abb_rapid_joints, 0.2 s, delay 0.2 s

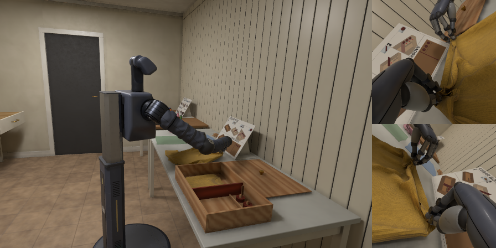R joints 50 24 -54 60 100 -35 -70, 691 -69 59, 36 29 -89, 36 83 42, 0, tips 12 43 124, 21 46 124, 1 51 127, -12 47 122, -28 49 109. L joints 56 33 -69 59 125 -33 -83, 691 133 58, 36 -29 -89, -37 83 -42, 0, tips 14 -38 125, 21 -50 126, 3 -47 125, -12 -47 122, -28 -49 109. Torso joints 721. Base. Camera -450 -1250 605, 55 81 -21, 83 -56 4
T_ROB_R: MoveAbsJ [50.0,23.6,-54.4,59.7,99.7,-35.3,-69.6], vmax, fine, tool0;
T_ROB_R: g_MoveTo 0.0;
T_ROB_R: Set_thumb [12.3,43.0,123.7];
T_ROB_R: Set_index [21.4,46.2,124.3];
T_ROB_R: Set_middle [1.1,51.0,127.0];
T_ROB_R: Set_ring [-12.4,46.6,121.7];
T_ROB_R: Set_little [-28.0,48.7,109.3];
T_ROB_L: MoveAbsJ [56.1,32.7,-68.6,58.8,124.7,-32.6,-83.2], vmax, fine, tool0;
T_ROB_L: g_MoveTo 0.0;
T_ROB_L: Set_thumb [13.7,-37.6,124.8];
T_ROB_L: Set_index [21.0,-50.4,125.7];
T_ROB_L: Set_middle [3.1,-46.6,125.3];
T_ROB_L: Set_ring [-12.3,-47.0,122.0];
T_ROB_L: Set_little [-27.6,-49.2,109.1];
Set_torso [720.8];
Set_base [0.0,0.0,0.0];

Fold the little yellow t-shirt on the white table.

T_ROB_R: MoveAbsJ [51.3,20.0,-54.1,55.1,99.7,-35.5,-71.2], vmax, fine, tool0;
T_ROB_R: g_MoveTo 0.1;
T_ROB_R: Set_thumb [20.3,77.4,104.1];
T_ROB_R: Set_index [18.7,27.3,114.0];
T_ROB_R: Set_middle [5.2,36.6,119.2];
T_ROB_R: Set_ring [-12.4,46.5,121.6];
T_ROB_R: Set_little [-27.8,49.5,109.3];
T_ROB_L: MoveAbsJ [56.1,29.9,-66.6,53.1,125.6,-35.3,-86.6], vmax, fine, tool0;
T_ROB_L: Set_thumb [20.6,-76.7,103.6];
T_ROB_L: Set_index [18.8,-27.3,114.2];
T_ROB_L: Set_middle [4.9,-36.6,119.7];
T_ROB_L: Set_ring [-12.3,-46.8,121.9];
T_ROB_L: Set_little [-28.0,-49.7,109.1];
Set_base [-0.3,0.0,0.0];
